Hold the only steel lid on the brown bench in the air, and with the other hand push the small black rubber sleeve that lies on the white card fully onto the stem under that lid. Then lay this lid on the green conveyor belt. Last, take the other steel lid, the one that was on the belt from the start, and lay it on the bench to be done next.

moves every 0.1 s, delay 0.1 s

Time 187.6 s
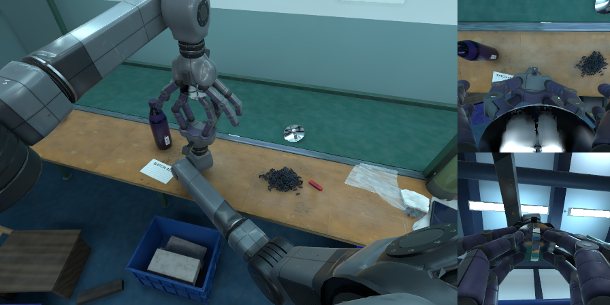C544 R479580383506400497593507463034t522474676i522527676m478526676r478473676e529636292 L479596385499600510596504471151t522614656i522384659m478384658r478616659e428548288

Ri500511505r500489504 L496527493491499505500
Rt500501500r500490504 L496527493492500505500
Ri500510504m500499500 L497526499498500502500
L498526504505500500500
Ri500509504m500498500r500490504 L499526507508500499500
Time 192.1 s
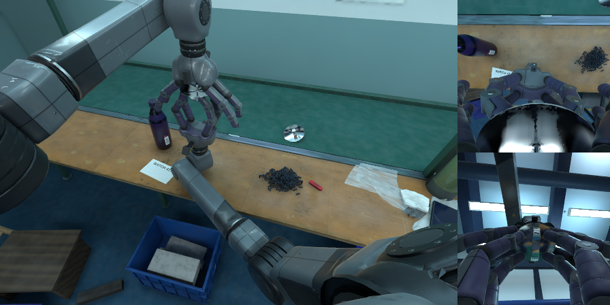C544 R479580382506400497593507463034t522474676i522528676m478525676r478473676e528636292 L479597383497600502596504471151t522614656i522384659m478384658r478616659e432547289

L498525500501500501500
Ri500495501 L497525500506500499500
Ri500494500r500500503 L497525500508500498500
Rm500503501 L498526499
Rt500500501 L498527499497500502500
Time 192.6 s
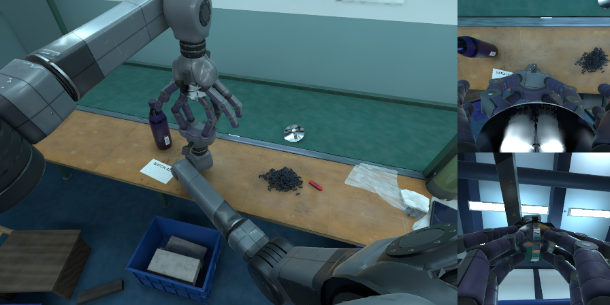C544 R479580382506400497593507463034t522474675i522527676m478526676r478473675e529636292 L479596384498600507596504471151t522614656i522384659m478384658r478616659e428547288

Ri500493501 L498527499492500504500
Rr500501503 L498526499491499505500
L497526499494499503500
Ri500493501 L497525500501500501500
Ri500493501r500502503 L497525500504500500500
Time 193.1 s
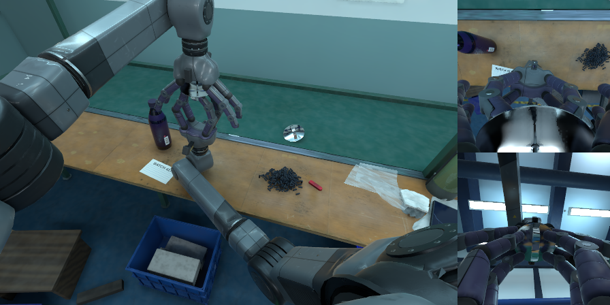C544 R479580383506400498593507463033t522474676i522527676m478525675r478473676e528636291 L478597383495600499596504471151t522614656i522384659m478384658r478616659e435546289

L497526499
Ri500492501m500503502r500503503
Rm500502502r500503502
hold
Rr500504502
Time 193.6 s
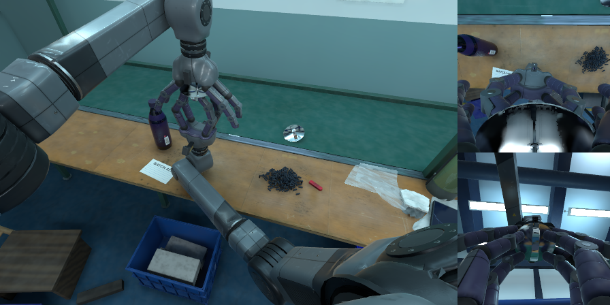C544 R479580382506400498593507463033t522474676i522527676m478525676r478473677e528636291 L478597383496600503596505471151t522614656i522384659m478384658r478616659e431547288

hold
Rr500504501
Ri500491501
Rr500505501 L498526500502500500500
Ri500491500m500503500r500505501 L498526500505500499500
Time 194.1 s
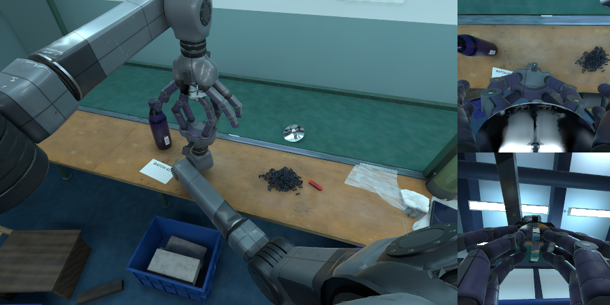C544 R479580382506400497593507463033t522475676i522527676m478526677r478473677e528636291 L479597383497600506596504471151t522614656i522384659m478384658r478616659e429547288

L497526499501500501500
Rm500502500 L497527499494500503500
Rm500501500r500505500 L499527499491500504500
Rr500506500 L499527499491500504500
L497526499496500503500
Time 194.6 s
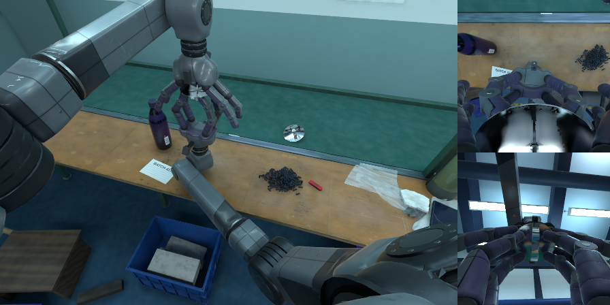C544 R479580383506400498593507463032t522474676i522526676m478527676r478473676e528636291 L478597383495600499595504471151t522614656i522384659m478384658r478616659e435547289

Rm500500501 L496525500503500500500
Ri500491500r500506501 L497525500507500499500
Rm500499501 L498526500506500499500
Rr500506501 L499526499500500500500
L498527499494499503500
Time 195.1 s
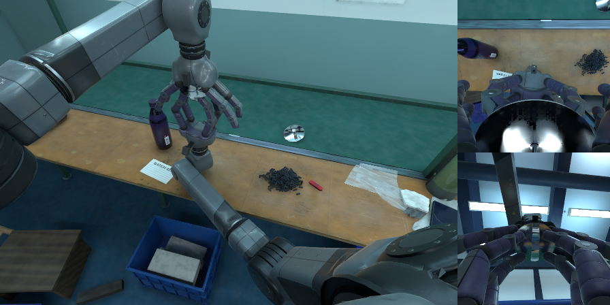C544 R479580382506400497593507463032t522474676i522526676m478527676r478474676e529636292 L479597383498600508596504471151t522614656i522384659m478384658r478616659e428547288

Rm500498500r500506501 L498527499491499504500
L498526499491500504500
Rt501500499 L497525499497500502500
Ri500492500 L497525500504500500500
Rm500498501 L496526500507500499500
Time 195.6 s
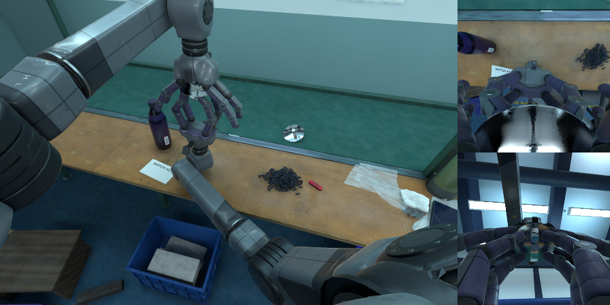C544 R479580383506400498593507463031t522474676i522524676m478526676r478474675e528636291 L478597383496600501596504471151t522614656i522384659m478384658r478616659e435546289

L497526500506500499500
Rt499500501i500494501 L499526499500500501500
Rm500498500 L499527499494500503500
L499527499491500504500
Ri500495501 L498526499491499504500
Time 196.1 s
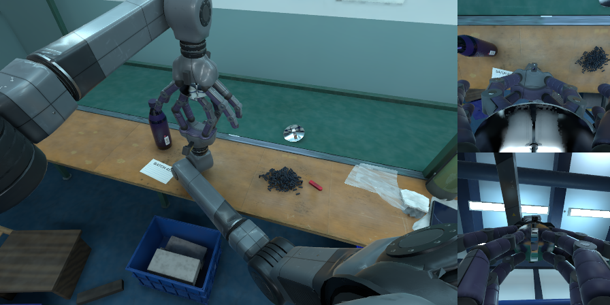C544 R479580383506400497593507463031t522474676i522524675m478526676r478474676e528636292 L479597383496600502596504471151t522614656i522384659m478384658r478616659e430547288

Rm500498500 L497526499497499502500
Ri500496501 L497526500504500500500
L496525500507500499500
Ri500497501 L497525499506500499500
L499526499500500501500
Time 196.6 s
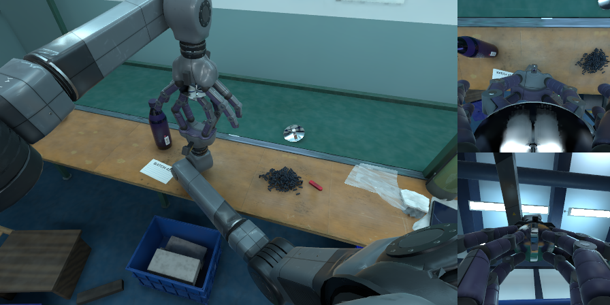C544 R479580382506400497593507463031t522474676i522524675m478526676r478474676e529636292 L479597384498600508596505471151t522614656i522384659m478384658r478616659e428547288

L499527499494500503500
Ri500498502 L498527499491500503500
Rt500501500m500497500 L497526499491500504500
L496526499497500502500
L497526500504500500500i500500499
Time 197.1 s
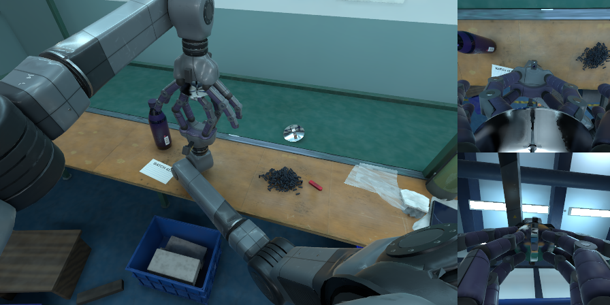C544 R479580383506400498593507463030t522475676i522524675m478526676r478475676e528636291 L479597383495600499595504471151t522614656i522384659m478384658r478616659e435546289

Rt501500500i500499502r500505501 L496526500507500499500
Rr500504501 L497525499506500498500
L498526499500500500500i500499499
Ri500500502r500503501 L498527499494500503500
Ri500501503 L498527499491499504500
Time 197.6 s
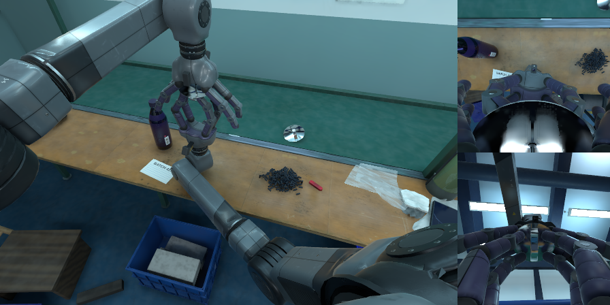C544 R479580382506400497593507463030t522475676i522524675m478526676r478476676e529636292 L479597383496600504595505471151t522614656i522386659m478384658r478616659e431547288

L498526499491499503500i500498499
L497526499497500502500
Rt500499501i500502503m500496500r500502502 L496526500503500500500
L496526500503500500500
Rr500501502 L497526499
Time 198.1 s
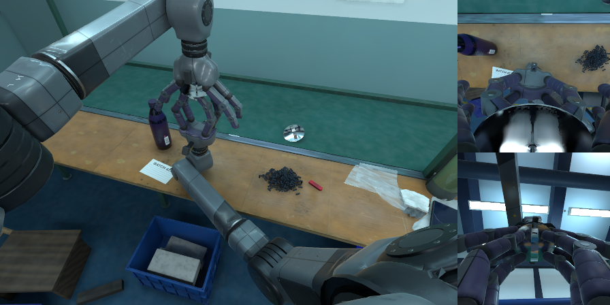C544 R479580382506400498593507463030t523475676i522524676m478526676r478476675e528636292 L479597383496600503596505471151t522614656i522384658m478384658r478616659e433546289

Rt499499500
Ri500503502r500501502
Rr500500503
Rt500498501i500504503
Rm500495500
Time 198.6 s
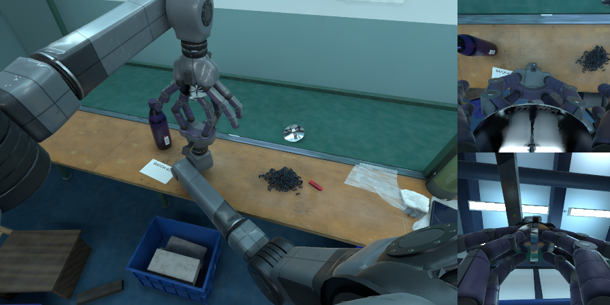C544 R479580382506400497593507463030t522475676i522524675m478526676r478476675e528636292 L479597383496600503596505471151t522614656i522384658m478384658r478616659e432546289

hold
Ri500505504r500499503 L497526500500500501500
L497526500503500500500
Ri500506503 L496526500505500499500i500501500
Ri500507504m500496500r500499502 L496526499500500500500
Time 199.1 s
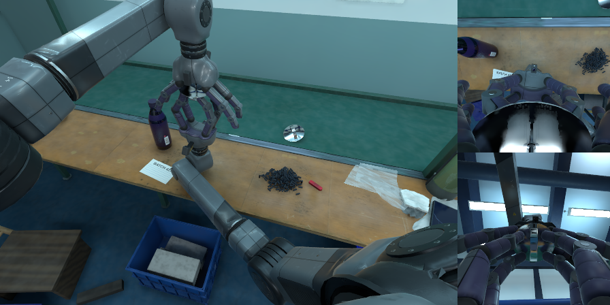C544 R479580382506400497593507463030t522474676i522523675m478525676r478475676e528636292 L479597383497600507596505471151t522614656i522384658m478384658r478616659e429547288

L497527499494499502500
Ri500508504r500499502 L498527500491499504500m500501500
Ri500509504 L498527499491500504500i500498499
Rr500498502 L497526499497500501500i500497499
Ri500510504 L496525500504500499500i500497499m500498499
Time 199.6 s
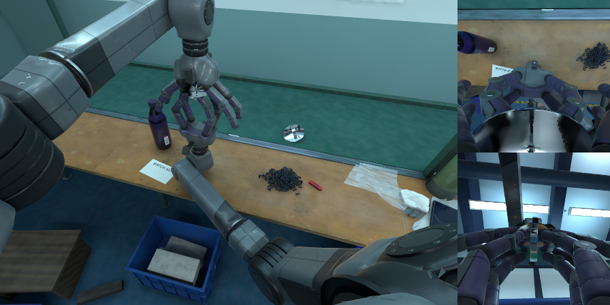C544 R479580383506400498593506463030t522474676i522523675m478525676r478475676e528636291 L478597383494600499595505471151t522614656i522385659m478386660r478616659e436546289

Rt500499500m500497500 L495525500507500498500i500499499
L497526499506500498500m500497499
Ri500511504 L498527499500500500500m500499499
Rr500497502 L498527499494500503500
Ri500512504 L497527499491500504500
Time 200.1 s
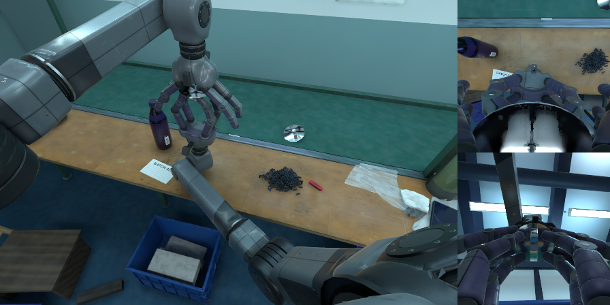C544 R479580382506400497593506463030t522474676i522524675m478525676r478475676e529636292 L479597383497600505596505471151t522614656i522384659m478383658r478616659e428547288

Rt500500501i500512505 L497526499492499503500
L496526500498499501500m500499500
Ri500513505m500497501r500496503 L496525500504500499500
L496525500507500498500
L497526500506500498500i500499500m500501500
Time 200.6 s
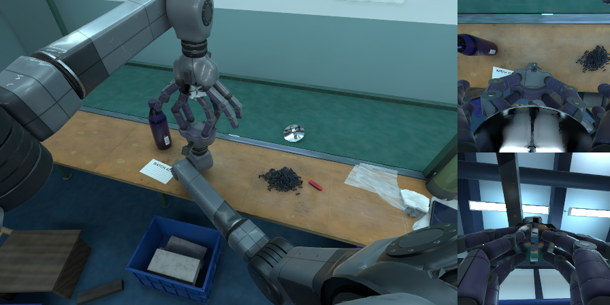C544 R478580382506400497593506463030t522475676i522524676m478526676r478476675e529636292 L479597383496600506596505471151t522614656i522384659m478383658r478616659e430546288

Ri500513504r500495503 L497527499500500500500i500499500
Rt500498500r500494503 L497527499494500502500i500501500
Ri500514504m500496500 L497527500492500503500
Rt500498501 L497526499492500503500
Rr500493504 L496526499498499501500
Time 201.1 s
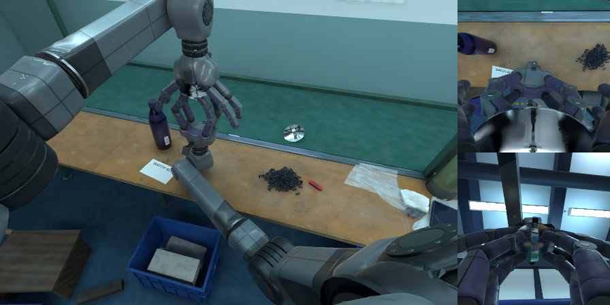C544 R479580383506400498593506463030t522475675i522524676m478526676r478476675e528636292 L478597383495600499595505471151t522614656i522386659m478385659r478616659e434546289

L496525500505500499500i500498499
Ri500513504 L496525500507500498500
Rt500498501r500493504 L497526500506500498500
Rr500492504 L497526499500500500500
L497527499494500503500
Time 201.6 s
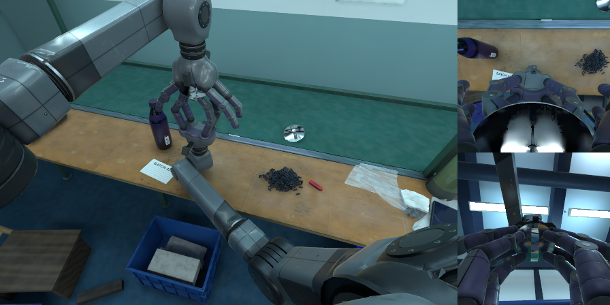C544 R479580382506400497593507463032t522475676i522526676m478525676r478476675e529636292 L479597383497600506596504471151t522614656i522384658m478385659r478616659e429547288

Rt500497501r500491504 L497527500491499504500
L497526499492499503500
Rr500491504 L496526499498500501500
Rt500498501r500491504 L496526500504500499500
Rr500490504 L496525500507500498500
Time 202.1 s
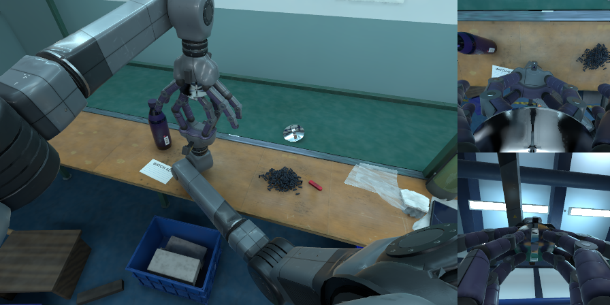C544 R479580383506400498593506463032t522474676i522526676m478525676r478476675e528636291 L478597383495600501596505471151t522614656i522384658m478385659r478616659e435546289

Rm500498500 L497525500506500498500
L498526499500500500500
L498527499494500503500m500498499
Rr500489504 L497527499491500504500
Rt500498501 L497526499491499503500
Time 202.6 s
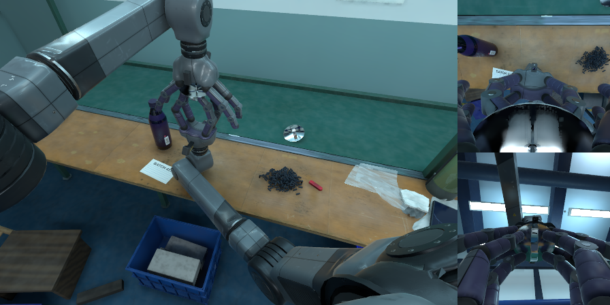C544 R479580383506400498593506463032t522474676i522526676m478525675r478475675e528636292 L478597383495600501595505471151t522614656i522384658m478383658r478616659e433546289

Ri500513505 L497526499497499501500m500501500
Rr500490505 L497526500504500499500
Rm500500501 L496525500507501499500
Rt500499500m500500501r500489505 L497525499506501499500
Rt500499500i500510504m500501501 L498526499500500500500m500498499
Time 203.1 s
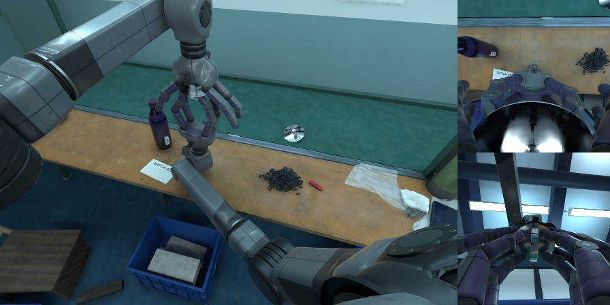C544 R479580382506400497593507463035t522474676i522528676m478524676r478475675e529636292 L479597384497600508595505471151t522614656i522384658m478386660r478616659e428546288

Rt500499500m500501501 L498527499494499502500
Ri500509504 L497527499491499504500
Rr500488505 L497526499491500504500
Rt500501500i500508503m500502501 L497526499497500501500
L497526500503500499500
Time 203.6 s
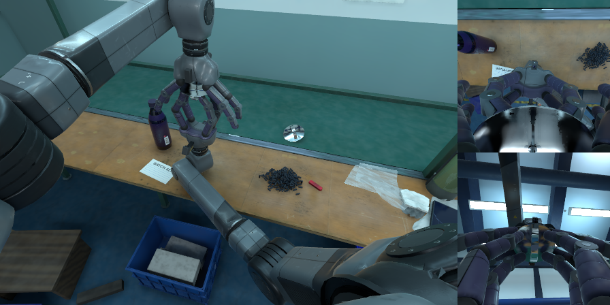C544 R479580383506400498593507463036t522473676i522528677m478524676r478475675e528636291 L478597383495600500596505471151t522614656i522384658m478384658r478616659e434546289

Ri500507503 L495526500503500500500
Ri500506503r500487505 L496526499
Rm500503502
Ri500505503
hold
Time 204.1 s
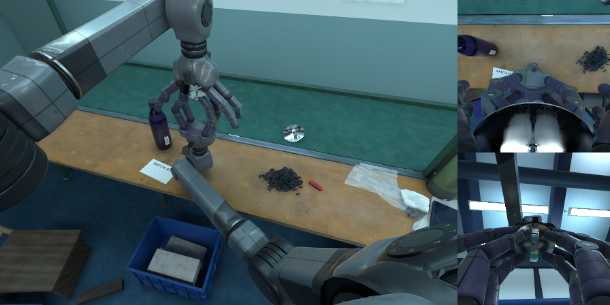C544 R479580382506400498593507463035t522474676i522528676m478524676r478475675e528636291 L478597383496600504596505471151t522614656i522384658m478384658r478616659e431546288

Rr500486505
Ri500504502m500504501
Rt500501499
Ri500503502
Rm500505502 L497526500502500499500
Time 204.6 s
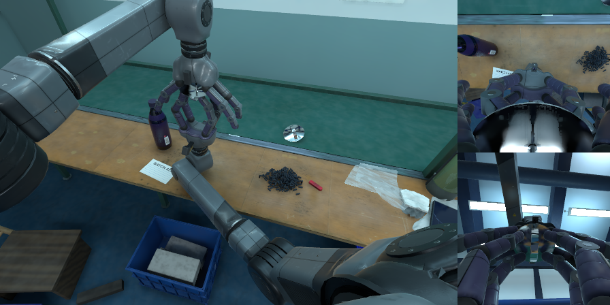C544 R479580382506400498593507463034t522474675i522528676m478524675r478475675e528636291 L478597383496600503596505471151t522614656i522384658m478384658r478616659e431546288

Rt500501500i500502503r500486505 L497526500505500498500
L496526499501500500500
Rm500505502 L496526499494500503500
Ri500502503 L498527499491499504500
Rm500506501 L499527499491499504500
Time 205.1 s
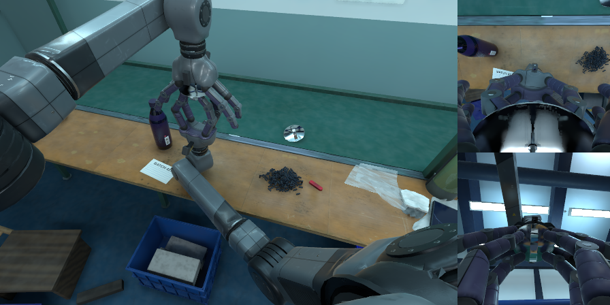C544 R479580383506400498593506463033t522474676i522527676m478524676r478474676e529636292 L478597383496600503596505471151t522614656i522384658m478384658r478616659e430546288

Rt500501501i500502504m500506502 L497526499496500502500
Ri500502503m500507502r500487505 L497525499503500499500
Rt500499500 L497525499506500498500
Ri500502503 L498526499506501498500
L499526499501500500500
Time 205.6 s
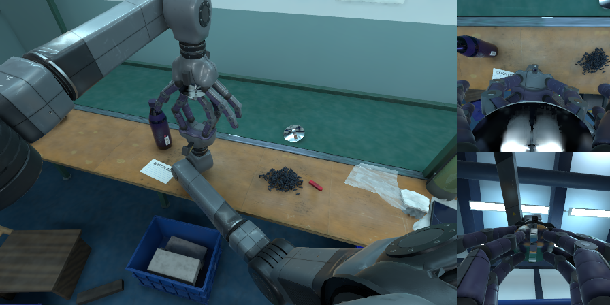C544 R479580382506400498593506463032t522475676i522526676m478527676r478473676e529637291 L478597384497600507596504471151t522614656i522384658m478384658r478616659e430546288

Ri500502503r500489505 L498527499494499503500
Rm500501500 L498527499491500504500
Rm500500501 L498527499491500504500
Rm500499500r500490505 L498526499497500502500
L498525499504500500500i500501500
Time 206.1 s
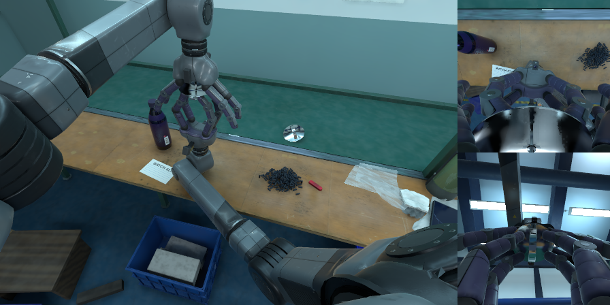C544 R479580383506400498593506463032t522474676i522525676m478529677r478472676e528637291 L478597383495600500596505471151t522614656i522384658m478384658r478616659e435546289

Ri500503502m500498500r500491505 L497525499506500498500
Rm500497500 L498526499506500498500
Rm500497499 L499527499501500500500i500498499
Rm500497499r500492504 L499527498494500503500
L499527498491500504500i500497499
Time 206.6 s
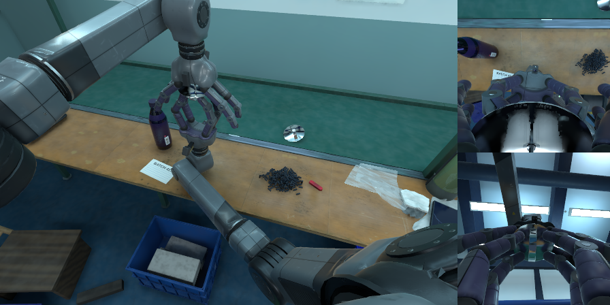C544 R479580382505400498593506463032t522474676i522526675m478526676r478473677e529637291 L478597383496600504596505471151t522614656i522384659m478384658r478616659e431546288

Ri500503503r500493504 L498526498491499503500i500499499m500501500
L497526499497500501500
Ri500503503 L498526500504501500500
Rr500493504 L497525500507500499500m500498499
L498525499506500498500
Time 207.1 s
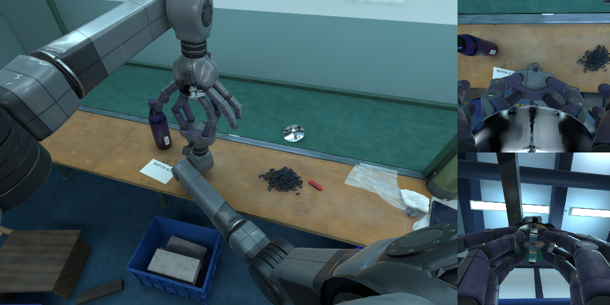C544 R479580382505400498593506463033t522474676i522526676m478526676r478473676e529637291 L478597384495600504596506471151t522614656i522385659m478386660r478616659e432546289

Rr500493504 L499526498500500499500
L498527498494500502500m500499499
L498527499492500504500i500498499
L498526499492499503500
L498526499497499501500
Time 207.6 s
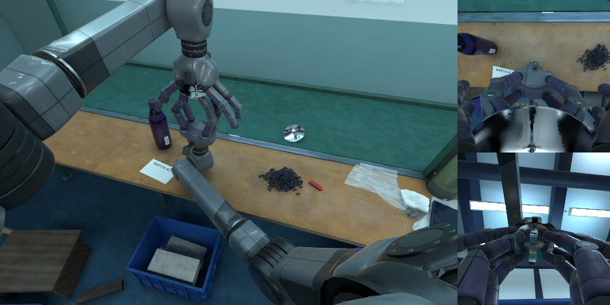C544 R479580383506400498593506463033t522474676i522526676m478525676r478473676e529637291 L478597383495600499596505471151t522614656i522383658m478385659r478616659e435546289

Rm500501500r500494503 L497526500503500500500m500498499
Ri500502503 L496526500506501498500
L498526499507501498500
Rm500500501 L498526498501500500500i500501501
Ri500501504 L498526498494500502500
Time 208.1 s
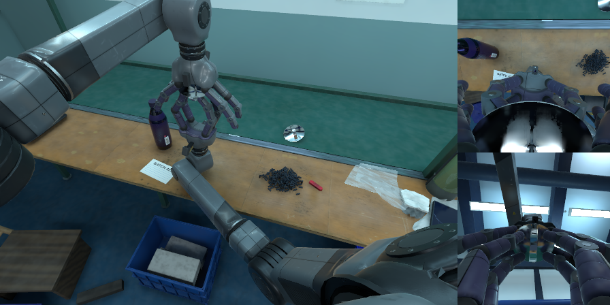C544 R479580382505400497593506463033t522474676i522527676m478526676r478473676e529636292 L478597384497600507596505471151t522614656i522383658m478382658r478616659e428546288

L499527499491500503500i500502501
Rr500495504 L498527499491499503500m500501501
L497526499497499502500
Ri500501502 L497526500504500500500m500502501
L496526500507501498500
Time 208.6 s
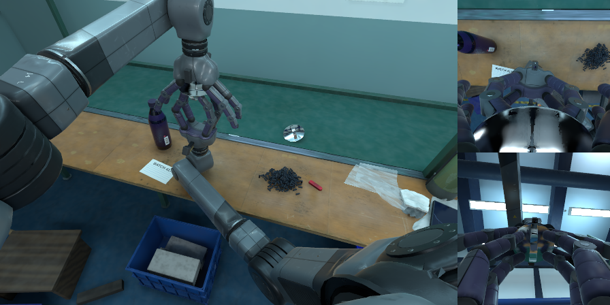C544 R479580382506400498593506463033t522474676i522526677m478526676r478474675e528637291 L478597383495600502596505471151t522614656i522385659m478383659r478616659e433546289

L497526499507501498500
Rm500500499 L498526499501500500500i500499500
Rr500496504 L498527498494499502500
Ri500501502 L499527499491499504500
L498527499492500504500
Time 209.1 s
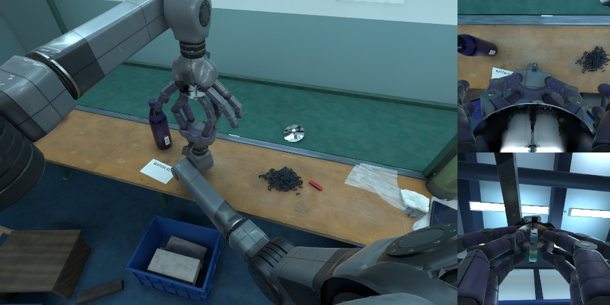C544 R479580383506400498593506463033t522474676i522527676m478526675r478474676e529636291 L478597383495600501596505471151t522614656i522383659m478385659r478616659e434546289

Ri500500501 L497526499498500502500i500501500
Rm500500501 L496526499503500499500m500499500
Rm500499501 L496526499503500499500m500499499
Ri500499502 L497526499
hold
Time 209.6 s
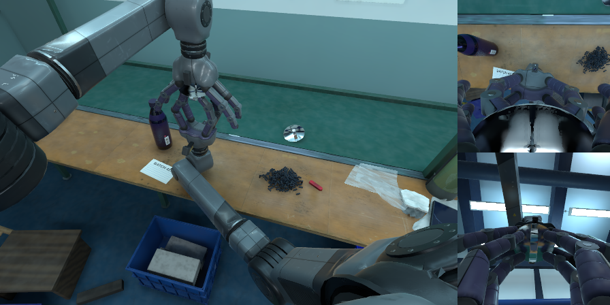C544 R479580382506400498593506463033t522474676i522527675m478526676r478474676e529637291 L478597383496600504596505471151t522614656i522385659m478384659r478616659e431546289

Ri500498502m500500501
Li500499499
hold
Lm500498499
Rr500496504 Li500498499
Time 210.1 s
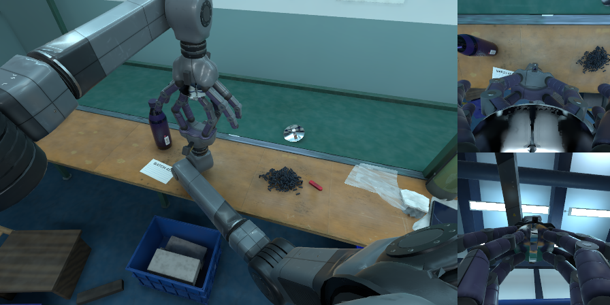C544 R479580382506400498593506463033t522474676i522527675m478525676r478474676e529637291 L478597383496600503596505471151t522614656i522385659m478384659r478616659e431546288

L498526500500500500500m500498499
Ri500497502 L497526500504500499500i500498499
Rt500501501i500497503m500500501
L496526498497500501500m500501500
Rr500497504 L497527499492500503500i500501500
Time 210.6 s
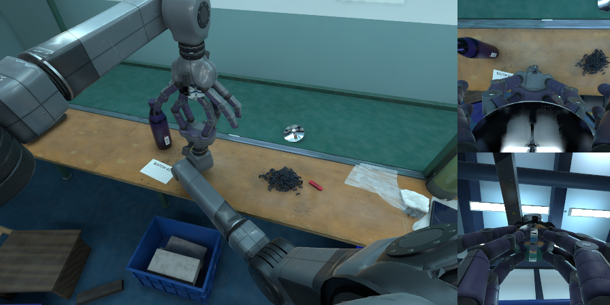C544 R479580382505400497593506463033t522474677i522526676m478525676r478474676e529636292 L478597383497600505596504471151t522614656i522382658m478383658r478616659e430546288

Rt500501500i500497502 L498527499491500504500m500501500
L498527499494500503500i500501500
Rt500500499 L497526499500500500500
Rm500501500 L496526500505500499500i500498499
Rm500502500r500498503 L496526500507500498500m500497498
